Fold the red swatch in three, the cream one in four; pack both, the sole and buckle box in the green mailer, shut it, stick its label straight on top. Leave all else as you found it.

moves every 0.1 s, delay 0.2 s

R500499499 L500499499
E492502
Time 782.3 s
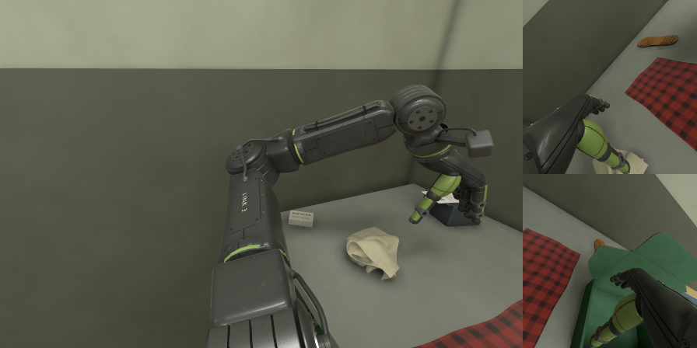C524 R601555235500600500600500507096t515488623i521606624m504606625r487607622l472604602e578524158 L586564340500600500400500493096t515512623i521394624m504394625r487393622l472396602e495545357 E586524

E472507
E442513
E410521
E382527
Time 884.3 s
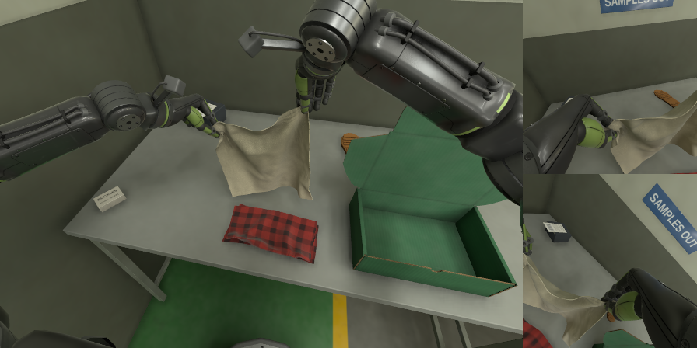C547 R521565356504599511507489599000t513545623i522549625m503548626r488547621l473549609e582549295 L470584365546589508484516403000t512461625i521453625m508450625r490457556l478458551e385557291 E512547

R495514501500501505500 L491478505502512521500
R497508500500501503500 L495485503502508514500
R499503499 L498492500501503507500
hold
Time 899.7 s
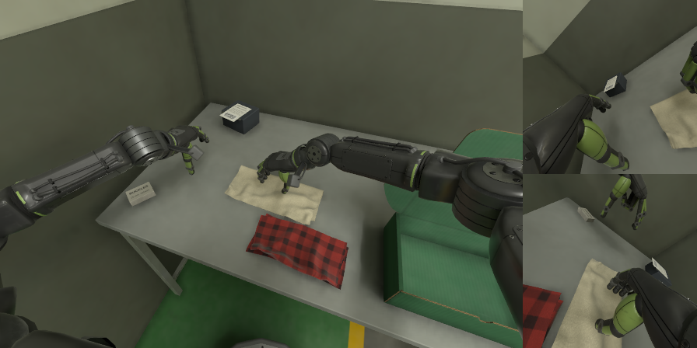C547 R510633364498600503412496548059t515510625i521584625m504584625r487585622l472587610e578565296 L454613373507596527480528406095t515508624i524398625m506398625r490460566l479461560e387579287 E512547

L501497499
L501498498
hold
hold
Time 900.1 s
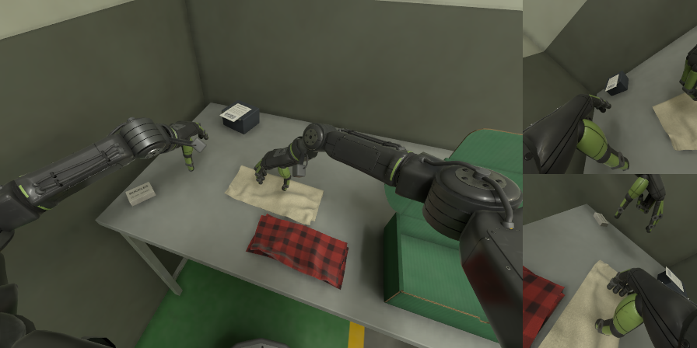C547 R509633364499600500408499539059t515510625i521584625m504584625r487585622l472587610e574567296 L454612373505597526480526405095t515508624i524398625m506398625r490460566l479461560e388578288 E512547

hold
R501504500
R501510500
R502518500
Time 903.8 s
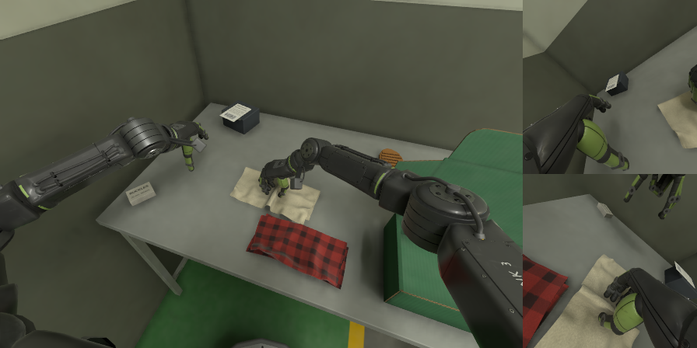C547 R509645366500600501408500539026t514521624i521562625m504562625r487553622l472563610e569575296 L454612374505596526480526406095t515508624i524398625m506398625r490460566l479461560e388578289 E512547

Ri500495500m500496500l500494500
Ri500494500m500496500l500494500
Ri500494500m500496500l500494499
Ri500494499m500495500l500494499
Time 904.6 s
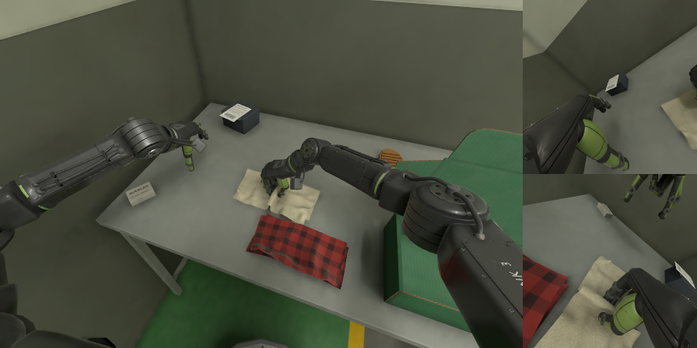C547 R510645366500600501408500539013t515522624i521549625m504551625r487547622l472549609e569575296 L454612374505596526480526406095t515508624i524398625m506398625r490460566l479461560e388578289 E512547

Rt501512499i499498499m500499500
Rt503528493i498490496m501497498
Rt505541484i498483491m501493495
Rt505538481i498480489m501490494
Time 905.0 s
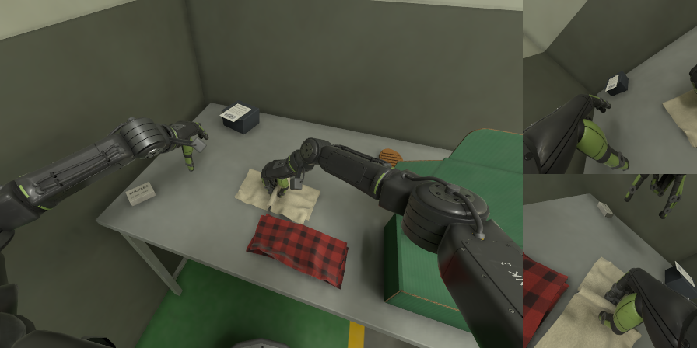C547 R510645366501600501408500539001t515530623i520546624m504547624r487547622l472549609e569575296 L454612374505596526480526406095t515508624i524398625m506398625r490460566l479461560e388578289 E512547

Rt505538482i498479488
R500502497m501489495
R500502496t505538481
Rt505539481m502488494
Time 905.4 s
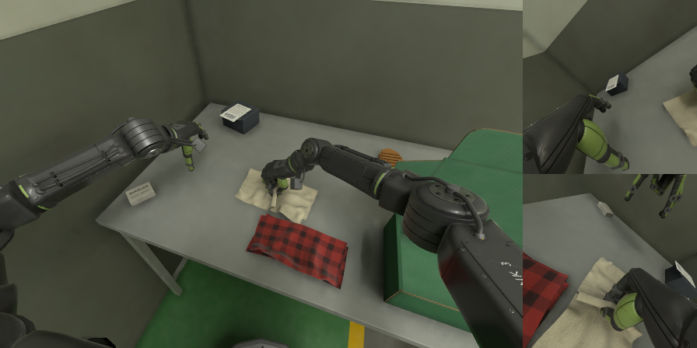C547 R510645365500600501408500539000t515533623i521547624m503547624r487547622l472549609e569575296 L454612374505596526480526406095t515508624i524398625m506398625r490460566l479461560e388578288 E512547

R500502496
hold
Rt505539480
R501503496
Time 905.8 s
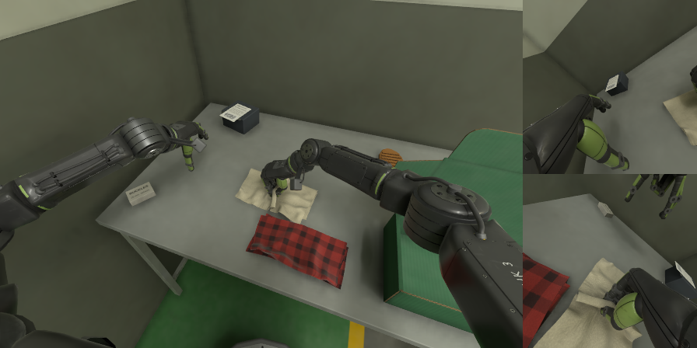C547 R509645365500600501408500539000t516533623i521547625m503547625r487547622l472549609e569575296 L454612374505597526480526406095t515508624i524398625m506398625r490460566l479461560e388578288 E512547

R500503496
R500503495
hold
hold
R501503496
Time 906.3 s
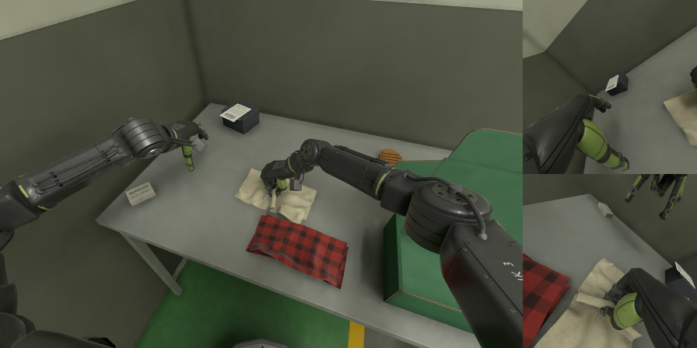C547 R509645365500600501408500539000t516533623i521547625m503547625r487547622l472549609e570575296 L454612374505596526480526406095t515508624i524398625m506398625r490460566l479461560e388578288 E512547

R500503495
hold
hold
R501504496
hold
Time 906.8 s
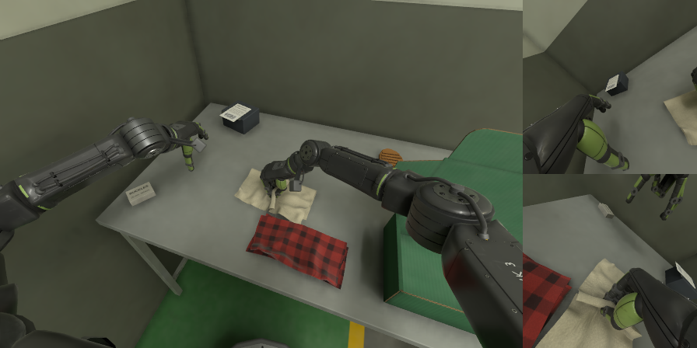C547 R509645364500600501408500539000t516533623i521547625m503547625r487547622l472549609e570575296 L454612374505596526480526406095t515508624i524398625m506398625r490460566l479461560e388578288 E512547

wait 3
R501500496t504536483i497480489m502490494
R501495496t504534485i497481490m502490495
R501487497t503532486i497482491m502491495
R501478498500500501500t503530487
R501468498t503529488i497482491m503492496 L500498498500499500500
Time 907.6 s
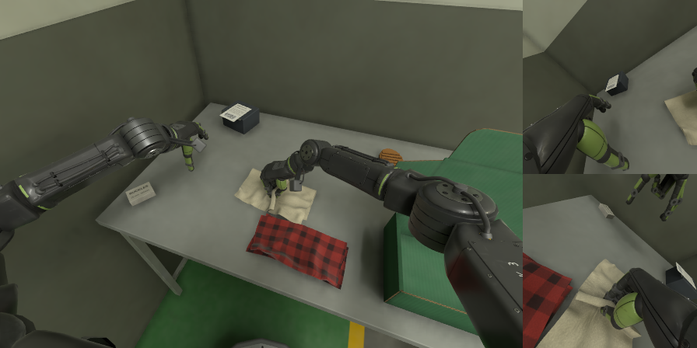C547 R509643363500600500408500539000t516534623i521549625m502546625r487547622l472549609e572574295 L454612373505597526480526406095t515508624i524398625m506398625r490460566l479461560e388578288 E512547

R501461498t502528488e509477503
R501456499e508473503 L501499499
R501455499t502528488i497483492e506474502
R501454499e504475501
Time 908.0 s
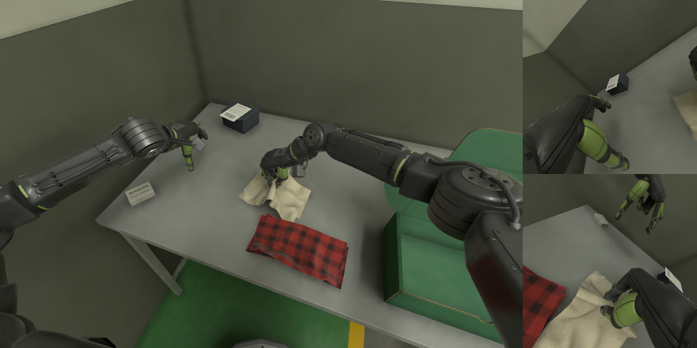C547 R509627363500600501408499539000t517534624i522548625m508547626r487547622l472549609e576564296 L454611373505597526481526405095t515508624i524398625m506398625r490460566l479461560e388578288 E512547

R502454498t502527489e504475501
R505456496e507477499 Le500500501
R511458491e512478496
R524458484e527478489
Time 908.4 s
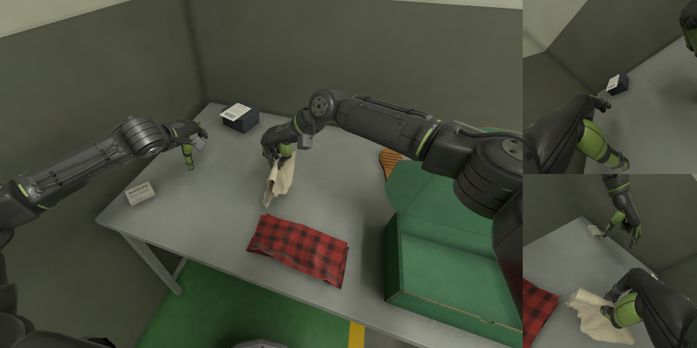C547 R510604362499600501408499539000t516534624i521549625m508547626r487547622l472549609e580553296 L454611373505597525481526405095t515508624i524398625m506398625r490460566l479461560e388579288 E512547

R536468474500499500500e538484483
R542470470e542484477
R543472469499499500500e539485474
R544475469499499500500e538489471
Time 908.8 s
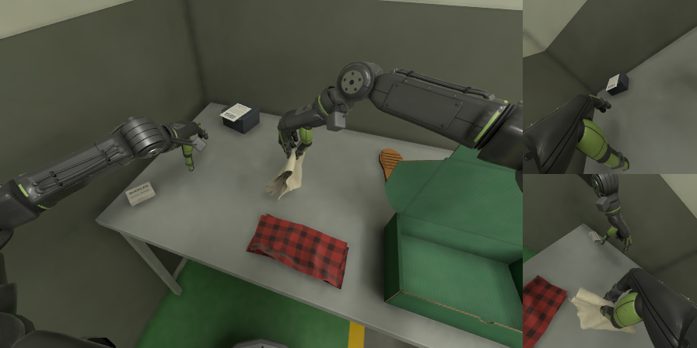C547 R523592353499600501408499539000t516534624i521549625m508547626r487547622l472549609e595544288 L454611373505597525481526405095t515508624i524398625m506398625r490460566l479461560e388578288 E512547

R543477469499498500500
R545481468
R547484468
R547487468500499500500e530500462
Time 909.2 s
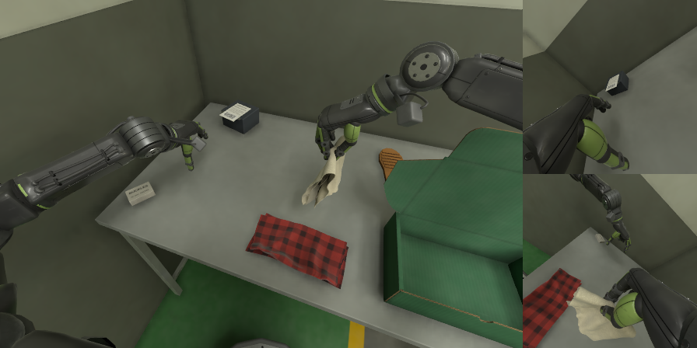C547 R542582340500600501407499537000t516534624i521549625m508547626r487547622l472549609e612540274 L453611374505597526481526405095t515508624i524398625m506398625r490460566l479461560e387578289 E512547

R547490467500498500500e527499460
R548493466
R548497466499499500500
R547500467499499499500
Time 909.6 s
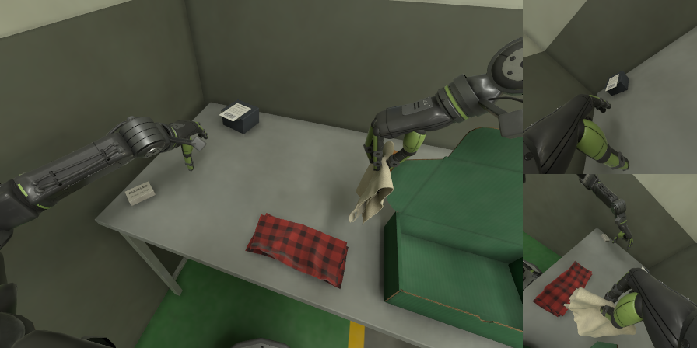C547 R565577324499600501406499535000t516534624i521549625m508547626r487547622l472549609e625541256 L453611374505597526481526405095t515508624i524398625m506398625r490460566l479461560e387578289 E512547

R547503467499499499500
R546507467499498500500
R544510469
R533508476
